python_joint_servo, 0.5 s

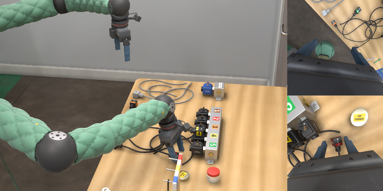R joints 84 66 -96 98 70 -75 85, 803 -530 36, 19 -18 -97, -75 -66 -3, 56. L joints 92 16 -77 94 -88 103 -102, 745 -113 294, 0 0 -100, 0 -100 0, 110. Torso joints 624. Camera 204 -1808 1148, 30 80 -52, 93 -37 -4
right.servo_j([1.472, 1.155, -1.681, 1.716, 1.228, -1.316, 1.486])
right.gripper.move(0.056)
left.servo_j([1.601, 0.286, -1.351, 1.647, -1.532, 1.793, -1.773])
left.gripper.move(0.110)
torso.move(0.624)

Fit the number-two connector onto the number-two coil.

right.servo_j([1.454, 1.151, -1.682, 1.708, 1.218, -1.297, 1.489])
